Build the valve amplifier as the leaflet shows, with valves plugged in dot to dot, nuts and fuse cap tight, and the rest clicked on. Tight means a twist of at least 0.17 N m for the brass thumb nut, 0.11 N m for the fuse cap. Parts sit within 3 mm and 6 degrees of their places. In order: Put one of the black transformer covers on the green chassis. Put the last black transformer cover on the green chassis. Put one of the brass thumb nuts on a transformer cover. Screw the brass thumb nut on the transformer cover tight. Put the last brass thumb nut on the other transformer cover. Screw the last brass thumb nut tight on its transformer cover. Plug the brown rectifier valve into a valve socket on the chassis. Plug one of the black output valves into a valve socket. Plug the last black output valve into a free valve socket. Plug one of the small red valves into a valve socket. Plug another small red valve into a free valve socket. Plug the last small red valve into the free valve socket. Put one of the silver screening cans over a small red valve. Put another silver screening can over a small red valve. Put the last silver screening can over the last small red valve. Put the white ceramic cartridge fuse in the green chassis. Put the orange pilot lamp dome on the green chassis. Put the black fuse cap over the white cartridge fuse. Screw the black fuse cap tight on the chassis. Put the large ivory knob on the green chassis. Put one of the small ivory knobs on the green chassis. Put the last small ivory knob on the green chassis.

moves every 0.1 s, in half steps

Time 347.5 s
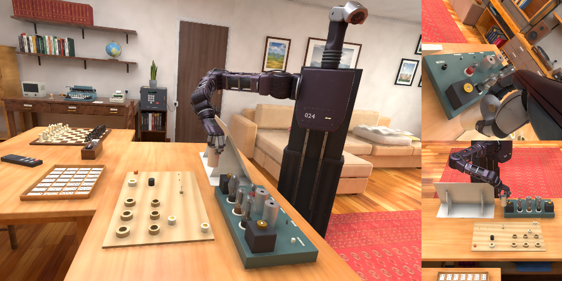C517 R512569446499600499564500423033t513514604i520560605m505559605r491536547l482535543e510509527

R580474460500460500500
R580472457500458500500
R579474456501458499500
R582474453501458499500
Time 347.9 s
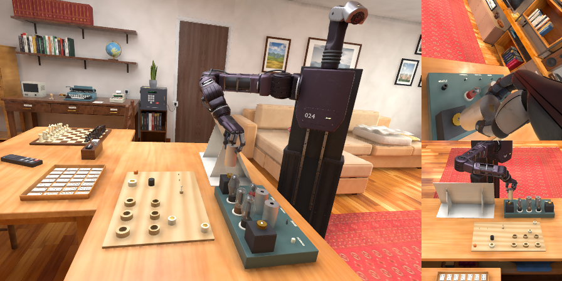C517 R527564438500600499583500444033t513514604i520560605m505559605r491536547l482535543e505511515

R579478453500460500500
R575490454499460499500
R569514457499460499500
R552534468500466500500
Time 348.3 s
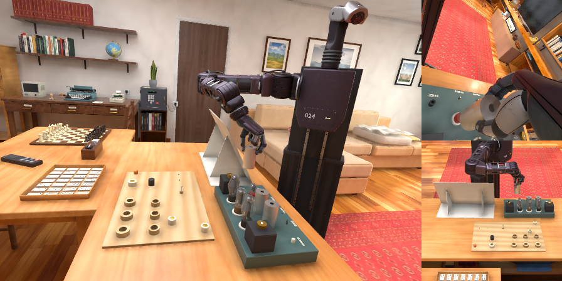C517 R542562428501600499595499470033t513514604i520560605m505559605r491536547l482535543e501513496

R530544482500474500500
R514542495500482500500
R508532500
R506520500
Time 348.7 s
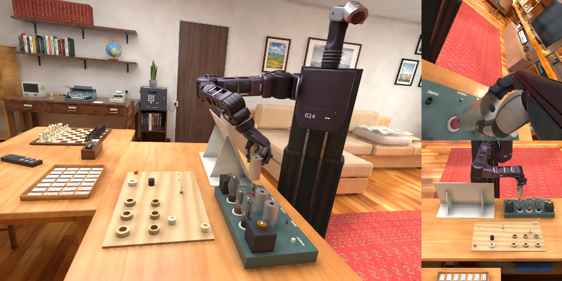C517 R545570426501600499599499483033t513514604i520560605m505559605r491536547l482535543e501517489

R506510500
R504504502
hold
hold
hold
